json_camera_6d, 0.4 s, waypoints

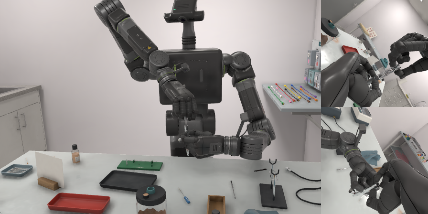R 85 47 972, 10 98 19, 57 10 -82, 8, tips 18 31 107, 18 63 108, 7 43 74, -10 40 66, -22 39 59. L 80 90 991, -71 -25 66, 70 -21 68, 0, tips 18 -35 106, 19 -55 108, 7 -45 63, -10 -43 56, -22 -42 51. Base. Camera 502, -4 -97 -24
{"right": {"position": [0.085, 0.047, 0.972], "rotation": [0.816, -0.186, 0.548, 0.570, 0.100, -0.816], "gripper": 0.008, "thumb": [0.018, 0.031, 0.107], "index": [0.018, 0.063, 0.108], "middle": [0.007, 0.043, 0.074], "ring": [-0.010, 0.040, 0.066], "little": [-0.022, 0.039, 0.059]}, "left": {"position": [0.080, 0.090, 0.991], "rotation": [0.024, -0.945, -0.325, 0.705, -0.214, 0.676], "gripper": 0.000, "thumb": [0.018, -0.035, 0.106], "index": [0.019, -0.055, 0.108], "middle": [0.007, -0.045, 0.063], "ring": [-0.010, -0.043, 0.056], "little": [-0.022, -0.042, 0.051]}, "base": [0.000, 0.000, 0.000]}

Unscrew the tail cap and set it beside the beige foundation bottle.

{"right": {"position": [0.082, 0.047, 0.971], "rotation": [0.993, -0.047, -0.104, -0.094, 0.181, -0.979], "gripper": 0.008, "thumb": [0.018, 0.030, 0.107], "index": [0.019, 0.063, 0.108], "middle": [0.007, 0.043, 0.074], "ring": [-0.010, 0.041, 0.065], "little": [-0.021, 0.039, 0.059]}, "left": {"position": [0.078, 0.090, 0.991], "rotation": [0.022, -0.945, -0.325, 0.704, -0.216, 0.676], "gripper": 0.000, "thumb": [0.021, -0.054, 0.096], "index": [0.024, -0.034, 0.089], "middle": [0.007, -0.045, 0.063], "ring": [-0.010, -0.042, 0.057], "little": [-0.022, -0.042, 0.051]}, "base": [0.000, 0.000, 0.000]}
